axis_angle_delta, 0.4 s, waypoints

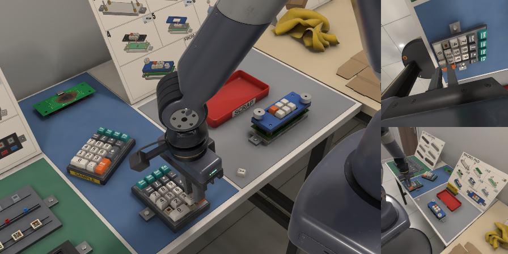R 330 200 858, -1 -12 -99, 99 -12 0, 15. Base. Camera -10 604 1477, 49 -57 -66, -76 -65 0

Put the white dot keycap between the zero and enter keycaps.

position: -0.1 -0.1 -0.9; gripper: 1.0
